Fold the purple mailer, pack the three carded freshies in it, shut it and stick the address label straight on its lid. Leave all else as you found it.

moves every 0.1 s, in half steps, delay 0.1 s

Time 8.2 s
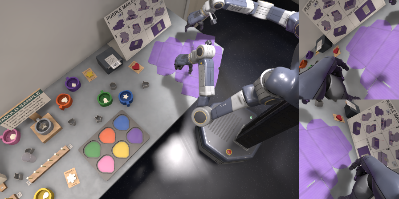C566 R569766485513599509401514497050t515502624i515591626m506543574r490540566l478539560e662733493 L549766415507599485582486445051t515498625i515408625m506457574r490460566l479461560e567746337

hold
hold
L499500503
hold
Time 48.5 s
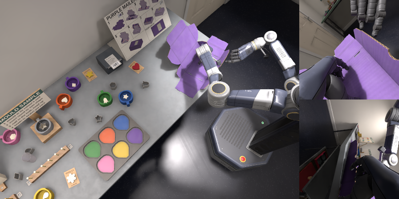C566 R627787450435571528445483418050t515502624i515591625m506544574r490540566l478539560e705769394 L587792452489599509441500419052t515499624i516407625m506457575r490459566l479461560e578720354

R505502511496498493500
R509504525493498486500 Li500506501
R515504541491496475500
R519506550488494467500 Li500507501
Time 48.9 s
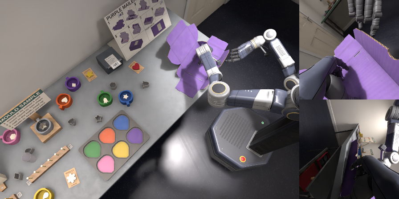C566 R628787453441577525445484418050t515502624i515591625m506544574r490540566l478539560e709772407 L587792451489599509441500419052t515499624i515408625m506457575r490459566l479461560e578719354

R520508552485494467500
R516506549485496469500 Lt509493500
R508500548486496476500e522478620 Li501506500
R497496543487496484500e512474600 Lt509492500
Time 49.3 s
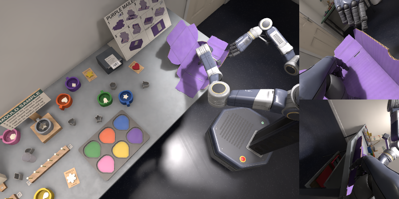C566 R632789464461591514445489417050t515502624i515591625m506544574r490540566l478539560e717771438 L587792452489599509441500419052t516499624i515408626m506457575r490459566l479461560e578720354

R482488534491498494500e499476575
R468482524496500498500e489478560
R457480514498500497500 Lt507492501
R450480507499500496500
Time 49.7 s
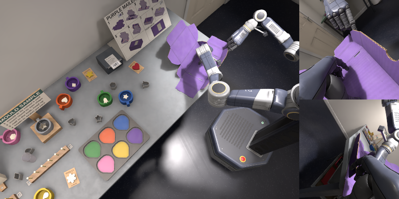C566 R628787471467594507445487417050t515502624i515591625m506544574r490540566l478539560e714765453 L587792452489599509441500419051t516499624i515408625m506457575r490459566l479461560e578719354

R445484496500500493500i500501500 Li500506501
R447490485500500493500
R451496473500500493500i500502500 Lt506491501
R457500461500500493500i499502500
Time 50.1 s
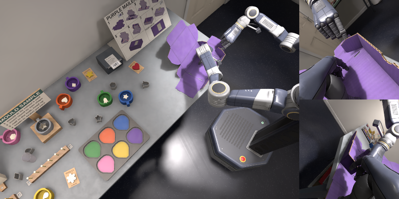C566 R616784469472596507445490417050t515502624i515591626m506544574r490540566l478539560e707761461 L587792452489599509441500419051t516499624i515408625m506457575r490459566l479461560e578719354

R469506453499500496500
R483512449
R497518449 Lt506491501
R507520452
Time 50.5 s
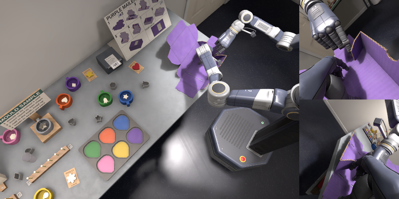C566 R611786458475597506445491417051t515502624i514592626m506544574r490540566l478539560e704762458 L587792451489599508441500419051t516498624i515408625m506457575r490459566l479461560e578719354

R509520463 Lt505491501
R507514474
R504506488i501501499
R500500500
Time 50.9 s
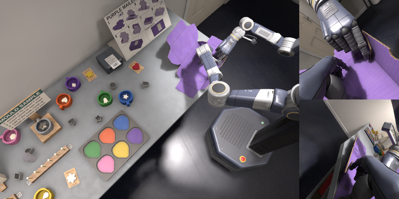C566 R612789452475597506445491417051t515502624i514592626m506544574r490540566l478539560e706765453 L587792451489599508441500419051t516498625i515408625m506457575r490459566l479461560e578719354

R498494511
R493488522
R492484532
R493482536e492478534 Li501507500
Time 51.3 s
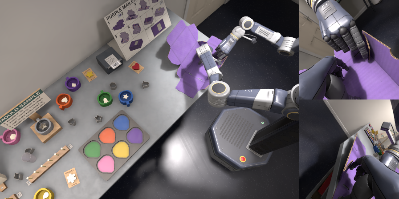C566 R611788456475597506445491417051t515502624i515593625m506544574r490540566l478539560e705763457 L587792451489599508441500419051t516498625i515408625m506457575r490459566l479461560e578719354

R498484537i500499501
R505488537 Lt504492500
R512490536
R515494531501500502500 Li501505501
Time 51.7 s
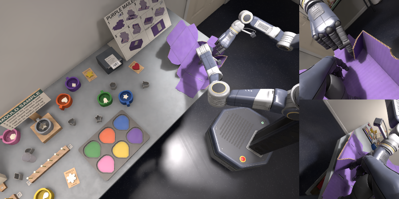C566 R612785464475597506445491417051t515502624i515592625m506544574r490540566l478539560e704760462 L587792451488599508442500419050t516498624i515409625m506457575r490459566l479461560e578719354

R519496526501500504500
R526498521502500506500
R536500522505498511500 Lt504492501
R542504523508496519500 Li501505501
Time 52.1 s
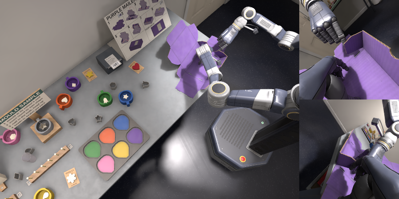C566 R616784470471595507446490417051t515502624i515592626m506544574r490540566l478539560e709762459 L587792451489599508442500419050t515498624i515409625m506457575r490459566l479461560e578719354

R546508522511494527500
R548510518514492532500
R549510516517492532500 Li502504501
R549510516515492531500
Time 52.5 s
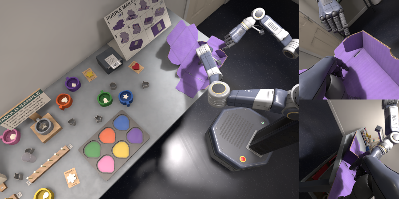C566 R626785475450586514452486413051t515502624i515592626m506544574r490540566l478539560e717768445 L587792451489599509442500419050t515498624i515409626m506457575r490459566l479461560e578719354

R547514519515492531500 Li502503500
R543524522517494532500
R537542523518498531500 Lt503492501i501503500
R531556525517500529500
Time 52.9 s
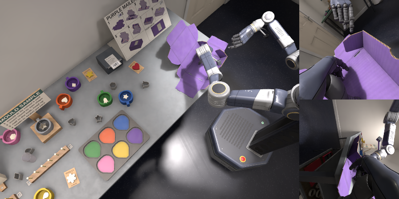C566 R635789479430569521459486410051t515502624i515592626m506544574r490540566l478539560e717772431 L587792451489599508442500419050t516498624i515409625m506457575r490459566l479461560e578719354

R523564528519502528500
R511558531517504525500
R488536529509502513500
R473508525 Lt503493501i501503501
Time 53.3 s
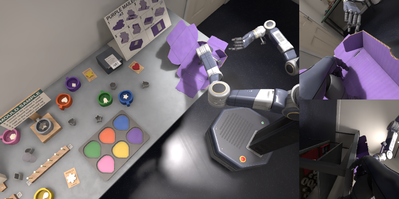C566 R638801486419550530460489409051t515502624i515592626m506544574r490540566l478539560e717772428 L587792451488599508442500419050t515498625i515409625m506457575r490459566l479461560e578719354

R477486515
R488472508501500497500
R495462503501500497500e509498513
R496456498498500497500 Lt503493500i502502500
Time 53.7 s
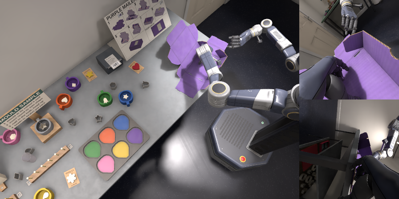C566 R634797489419551530460490409051t515502624i515592626m506544574r490540566l478539560e718771433 L587792451489599508442500419050t515498625i515409626m506457575r490459566l479461560e578719354

R496446493497500495500
R491436487497498492500 Li501501500
R484434479497498492500
R480436473496500493500 Lt502493500
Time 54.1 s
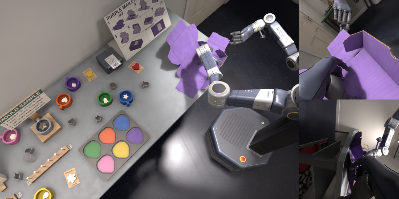C566 R633785487421555528460490409051t515502624i516592626m506544574r490540566l478539560e719771436 L587792451489599508442500419050t515498624i515409625m506457575r490459566l479461560e578719354

R475442466494500492500i499500499
R472448458497500492500
R468456452498500497500 Lt502494501
R466464448499500498500i499502500e498500504
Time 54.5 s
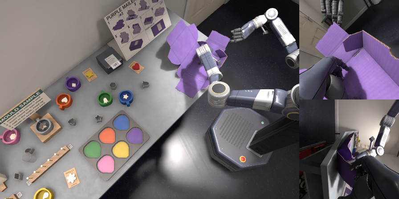C566 R627773479425560527460490409050t515502624i515590625m506544574r490540566l478539560e718771438 L587792451489599508442500419050t515498624i515409625m506457575r490459566l479461560e578720354

R465474447e497500499
R468482452i499502500e493502493
R473490460498498501500i499502500
R482494473
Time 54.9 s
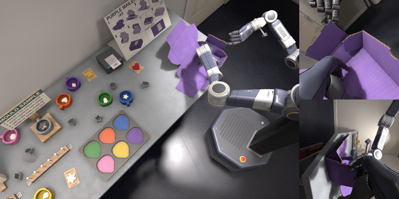C566 R620767468425561526460490409050t515502624i515591625m506544574r490540566l478539560e717771437 L587792451489599508442500419050t515498624i515409625m506457575r490459566l479461560e578719354

R491498487
Li502501501
Ri500502500
Lt502495501
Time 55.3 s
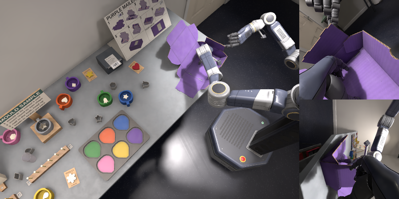C566 R618767466425561525461490409051t515502624i514592625m506544574r490540566l478539560e717771437 L587792451489599508442500419050t515498624i515409626m506457575r490459566l479461560e578719354

R502502503 Li501500500
R509504513i501501499
R519506526
R528510539 Lt503495501i502500500
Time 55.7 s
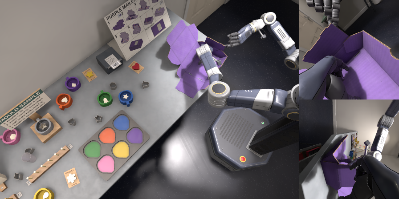C566 R620767468425561525461489409051t515502624i515592625m506544574r490540566l478539560e717771437 L587792451489599508442500418050t515498625i515409626m506457575r490459566l479461560e578719354

R531516547 Lt503495500
R532524548 Lt503496500
R534528540501502502500 Lt503496500
R543524517i500500501 Li501500500
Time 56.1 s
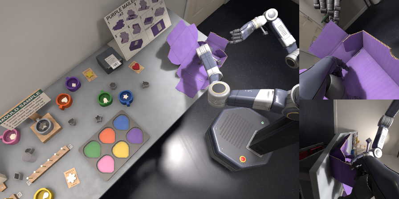C566 R627772478425561525461489409051t515502624i515592625m506544574r490540566l478539560e718770438 L587792451489599508442500419050t516498624i515409625m506457575r490459566l479461560e578719354

R543510493502498499500
R522476471499494488500 Li501499500
R495450456496490479500i500499500
R471442449494490473500
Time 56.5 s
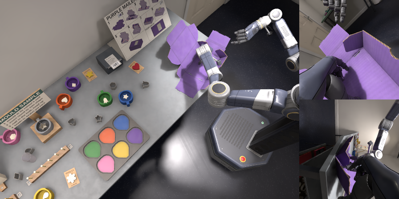C566 R633770475427564523462491408051t515502624i515593626m506544574r490540566l478539560e719770438 L587792451489599508442500419050t515498624i515408625m506457575r490459566l479461560e578719354

R459448453493492471500e497464600 L503514493
R458466463492498477500 L499500488500500500500
R464486471492504481500 L496480479500498500500t503497501e488480479
R466496474493506483500 L491444468502494499500e480458463
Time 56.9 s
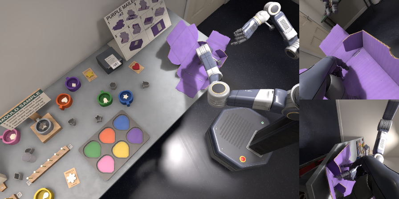C566 R625762466441579517464493407051t515502624i515592625m506544574r490540566l478539560e716764455 L586792450489599508442499419048t517495625i516407625m506457575r490459566l479461560e577717352

R467498476494508484500 L487418458502492499500t498503500i499501500e478446449
R467502476493508486500 L485416448503492501500
R465504480493508486500 L482430437503494501500t497503499
R465504480494508484500 L482460418504498499500
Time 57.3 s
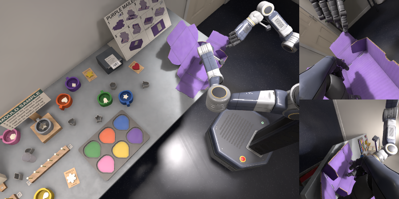C566 R618762461452586515458493409051t515502624i515592625m506544574r490540566l478539560e710760462 L583775440488599509447501415049t516497625i515408625m506457575r490459566l479461560e573707338

R465504480493508483500 L485490402506500498500e504504394
R464502478493508483500 L486506396509500499500t500501500e515518389
R465502480494508484500 L488510395510502501500e527526389
R468504481494508484500 L488510395509502499500e538530391
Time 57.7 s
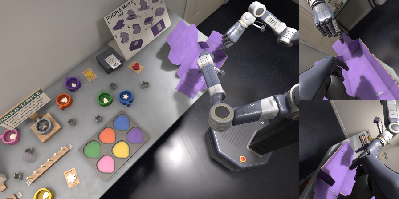C566 R610763456465593514452495412051t515502624i515592625m506544574r490540566l478539560e701755468 L579773420488598515447506415050t515498624i515408625m506457575r490459566l479461560e576709313

R468504481494508484500 L488510395509502499500e548534396
R465504480494508484500 L486510396509502499500e557534402
R465506480493508486500 L487512398509502499500e562530413
R464510478493508486500 L490516398509502499500e569530420
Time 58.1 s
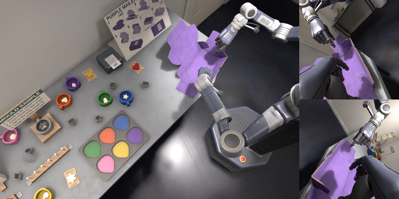C566 R603765452478597511446498416051t515502624i515592625m506544574r490540566l478539560e691750471 L576775397489597522446513417051t515498624i515408625m506457575r490459566l479461560e589716290

R459518474496508486500 L498520410507500500500e568530436
R450538461496506491500 L506526443504500499500e545522463
R446560454497502495500 L513528477
R450576457 L516526494
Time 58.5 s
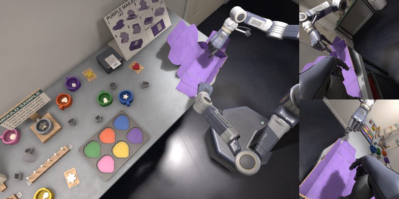C566 R593771445488599508442500418051t515502624i515592625m506544574r490540566l478539560e681748468 L576780381489595528446518418051t515498624i515408625m506457575r490459566l479461560e600722281

R461580463500500500500 L517522501
R481580479 L516516502
R497570492e507516486 L513512501
R503548501 L508508502
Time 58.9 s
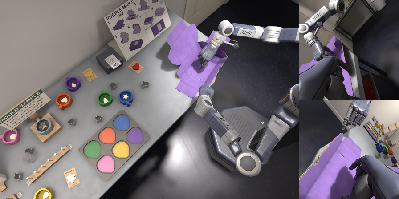C566 R585789438490599508442500419051t515502624i515592625m506544574r490540566l478539560e679752463 L579785381489596527446517418051t515498624i515408625m506457575r490459566l479461560e602724280

R504526502 L506504501
R504518502
R504518502502500499500
hold
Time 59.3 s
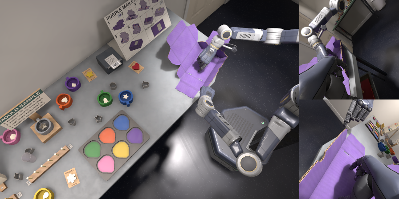C566 R585792438488599508442499419051t515502624i514592625m506544574r490540566l478539560e679752463 L580785381489596528446517418051t515498624i515408625m506457575r490459566l479461560e602724280

hold
Rt501500501
Ri501500500
L501498502
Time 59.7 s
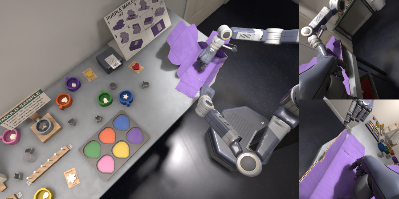C566 R585792438488599508442500419051t515501624i515592625m506544574r490540566l478539560e679752463 L580785381489596527446517418051t515498624i515408625m506457575r490459566l479461560e602724281

hold
Rt501501500
L501500502
Ri501500501
L501500502
L504504509499500506500
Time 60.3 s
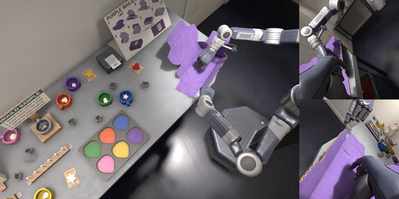C566 R585792438488599508442499419051t515502624i515592626m506544574r490540566l478539560e679752463 L580785381489596527446517418051t515498624i515408625m506457575r490459566l479461560e602724281

L509514518498498511500
Ri501501500 L507518524500496514500
Rt500506500i500496500m500500499r500500499 L498516530503496515500
Rt501512500i501489500m500500497r500500497l501500497 L487504530504498509500e485504517
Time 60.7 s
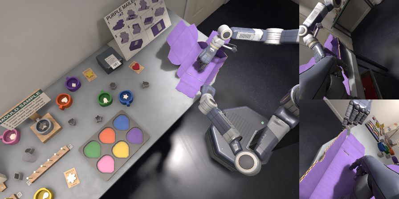C566 R585792438488599508442499419051t515502624i515592626m506544574r490540566l478539560e679752463 L580789386479594527446512417051t515498624i515408625m506457575r490459566l479461560e600725282

Rt501516500i501485500 L474488527504500502500e478500522
Rt501512501i501487501m500500497r500500497 L469480530501500497500e469494530
Rt501508501i501492501m500500497r500500497l501501497 L471480539497500495500e459486539
Rt501503500i501496500m500500497 L479482548494500494500i499499500
